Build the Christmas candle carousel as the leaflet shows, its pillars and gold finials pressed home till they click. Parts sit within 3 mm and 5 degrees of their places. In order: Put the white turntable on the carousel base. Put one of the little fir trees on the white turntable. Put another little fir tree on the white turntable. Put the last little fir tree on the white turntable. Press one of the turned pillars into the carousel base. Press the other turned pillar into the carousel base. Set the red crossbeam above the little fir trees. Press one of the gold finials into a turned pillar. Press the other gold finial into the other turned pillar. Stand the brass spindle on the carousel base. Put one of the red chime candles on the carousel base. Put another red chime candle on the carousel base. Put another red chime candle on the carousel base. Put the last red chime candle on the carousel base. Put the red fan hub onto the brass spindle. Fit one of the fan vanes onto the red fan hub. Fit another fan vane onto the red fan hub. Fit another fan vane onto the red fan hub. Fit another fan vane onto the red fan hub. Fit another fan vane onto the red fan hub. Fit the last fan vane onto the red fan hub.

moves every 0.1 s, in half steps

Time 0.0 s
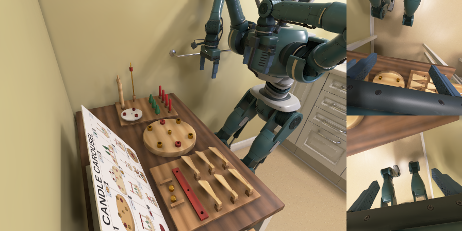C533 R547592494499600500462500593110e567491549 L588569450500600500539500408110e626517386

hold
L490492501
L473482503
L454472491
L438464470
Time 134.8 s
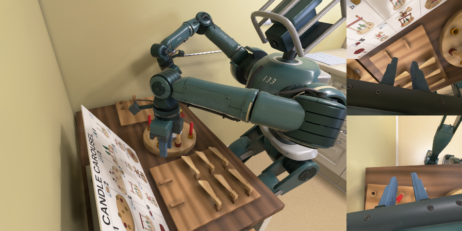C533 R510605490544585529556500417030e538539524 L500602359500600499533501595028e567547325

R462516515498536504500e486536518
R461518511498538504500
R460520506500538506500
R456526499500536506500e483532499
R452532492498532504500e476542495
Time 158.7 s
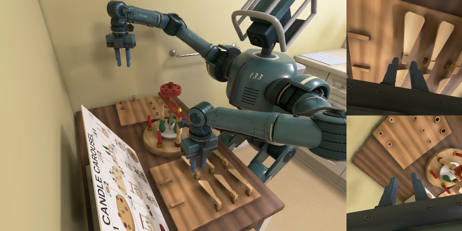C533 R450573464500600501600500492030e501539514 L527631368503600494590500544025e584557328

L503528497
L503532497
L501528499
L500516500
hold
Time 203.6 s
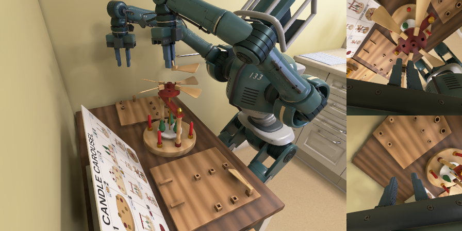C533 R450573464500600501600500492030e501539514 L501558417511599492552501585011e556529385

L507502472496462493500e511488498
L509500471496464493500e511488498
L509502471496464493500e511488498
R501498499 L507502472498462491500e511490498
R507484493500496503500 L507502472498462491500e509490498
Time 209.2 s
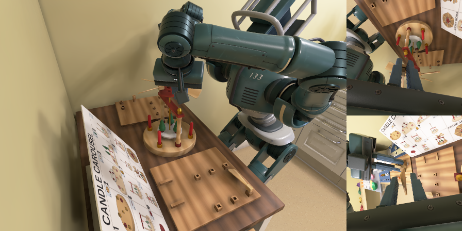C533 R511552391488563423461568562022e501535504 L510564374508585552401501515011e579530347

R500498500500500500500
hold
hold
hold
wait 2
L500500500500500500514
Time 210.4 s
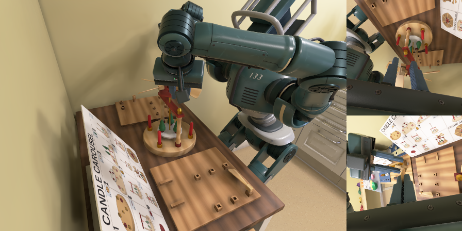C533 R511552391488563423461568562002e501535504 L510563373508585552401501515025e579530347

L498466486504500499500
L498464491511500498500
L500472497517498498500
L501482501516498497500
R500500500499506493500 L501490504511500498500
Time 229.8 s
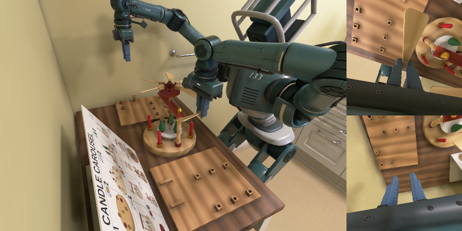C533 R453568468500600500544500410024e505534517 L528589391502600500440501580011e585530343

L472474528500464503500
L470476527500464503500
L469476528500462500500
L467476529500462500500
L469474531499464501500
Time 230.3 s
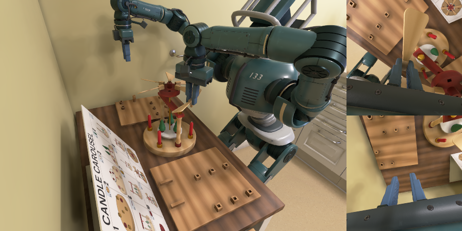C533 R453568468500600500544500410024e505534517 L519582399501600500416501554011e579525353

L470474530499464501500
L470476530500464500500
L469478528500462500500
L467478529499462501500e483484550
L469478531499464501500
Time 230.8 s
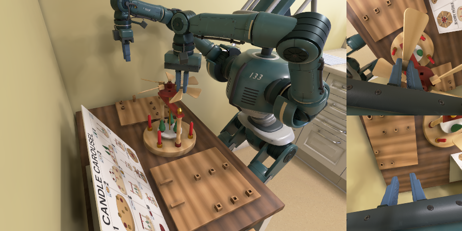C533 R453568468500600500544500410024e505534517 L511575407500600499402501522011e574521365

L467478532499464501500
L461480535500468500500
L460484539500476500500
L469504531500486500500
L482520519
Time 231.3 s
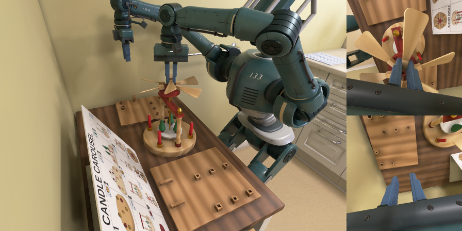C533 R453568468500600500544499410024e505534517 L502573415501600498400501500011e566521378

L493516507
hold
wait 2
L499502499
L497506500
L499510501
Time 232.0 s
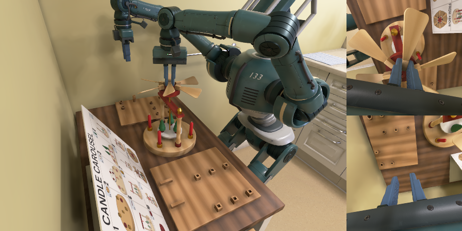C533 R453568468500600500544499410024e505534517 L501574416500600499400500500011e565522378

L499510501
L500508500
L500506500
L500506500
L500508500
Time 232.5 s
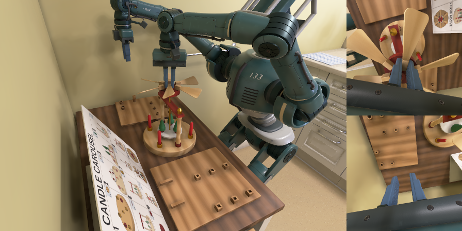C533 R453568468500600500544499410024e505534517 L501577416500600499400500500011e564523378

L501508499
L501508499
L501508499
L503510497
L503508497
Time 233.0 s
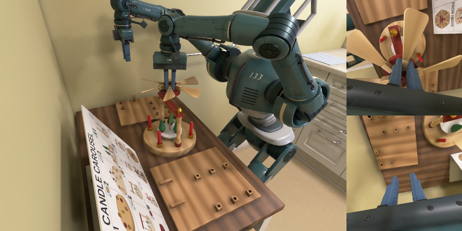C533 R453568468500600500544499410024e505534517 L501579416500600499400500500011e565523377

L501506499
L500504500
hold
L500502500
hold
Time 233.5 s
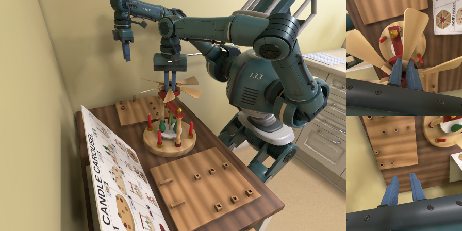C533 R453568468500600500544499410024e505534517 L501580415500600499400500500011e565523377

L500500500
L500500500500500500510
hold
hold
hold
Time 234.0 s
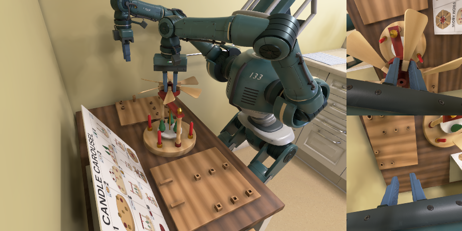C533 R453568468500600500544499410024e505534517 L501580415500600499400500500021e565523377

L500490500
L500472500
L502456493
L505450479
L511456455
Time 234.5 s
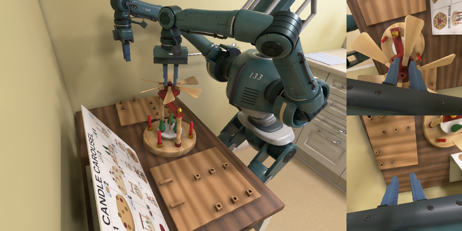C533 R453568468500600500544499410024e505534517 L502572413500600499400500500021e566521377

L516468429
L520480412
L523490406e543494443
L523496403
L523498403
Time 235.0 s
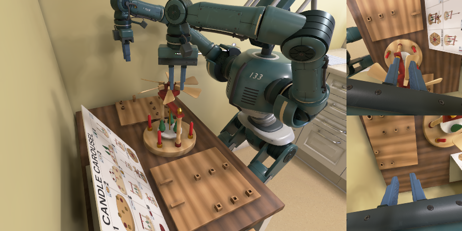C533 R453568468500600500544499410024e505534517 L508567391500600499400500500021e576520363

L522502402
L522506402
L522514410
L520522420499500501500
L515526438
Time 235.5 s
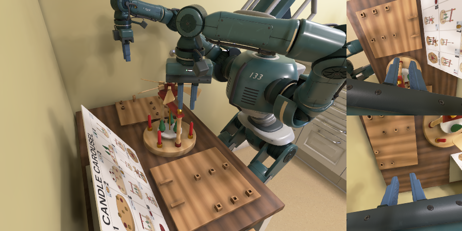C533 R453568468500600500544499410024e505534517 L514570366500600499400500500021e586524348

L508528464
L504522483
L500512494
hold
hold
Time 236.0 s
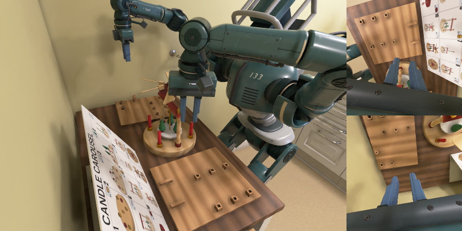C533 R453568468500600500544499410024e505534517 L516575361500600499400500500021e588526345

hold
hold
hold
hold
hold
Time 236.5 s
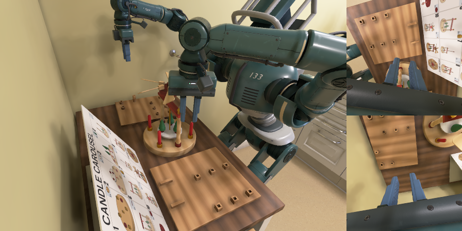C533 R453568468500600500544499410024e505534517 L516575361500600499400500500021e588526345

hold
hold
hold
hold
hold
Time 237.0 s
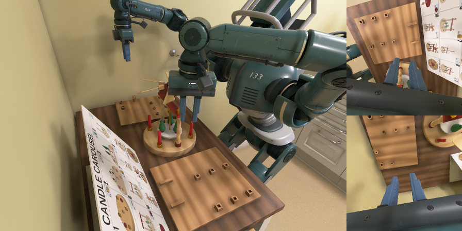C533 R453568468500600500544499410024e505534517 L516575361500600499400500500021e588526345

done
